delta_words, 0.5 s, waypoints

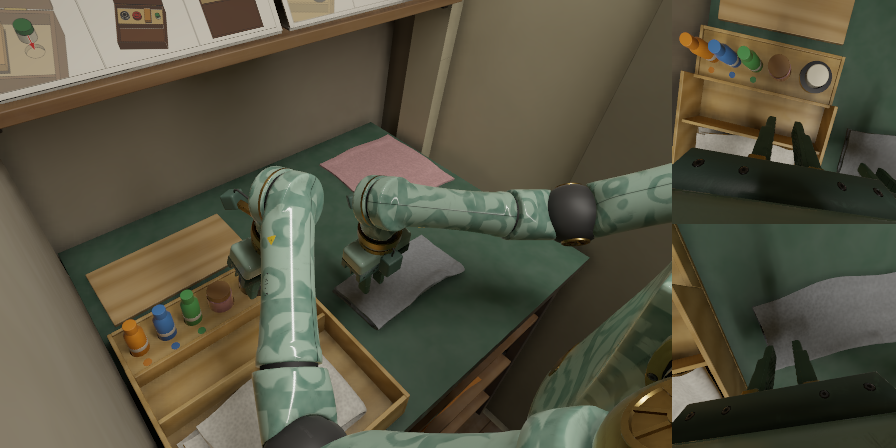R 90 624 510, 1 99 11, 78 -8 62, 24. L -95 554 438, -24 96 13, 76 10 64, 24. Base. Camera 1495, 3 69 72, 100 -4 0

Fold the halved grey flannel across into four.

R left 9 down 33 near 6 ccw 2 L right 0 B500500500
